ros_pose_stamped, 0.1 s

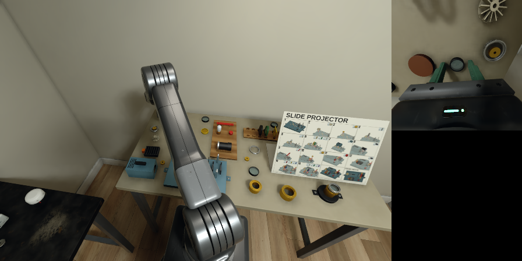R 666 312 17, 1 0 -100, -17 99 -1, 55. Base. Camera -87 16 751, 70 12 -70, 17 -99 0
pose: {position: {x: 0.6663, y: 0.3116, z: 0.0168}, orientation: {x: -0.084, y: 0.996, z: -0.003, w: 0.003}}
gripper: {position: 0.0547}
base: {forward: 0.0000, left: 0.0000, turn_left: 0.000}

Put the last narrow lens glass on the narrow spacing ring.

pose: {position: {x: 0.6655, y: 0.3121, z: 0.0167}, orientation: {x: -0.084, y: 0.996, z: -0.003, w: 0.001}}
gripper: {position: 0.0147}
base: {forward: 0.0000, left: -0.0001, turn_left: 0.000}
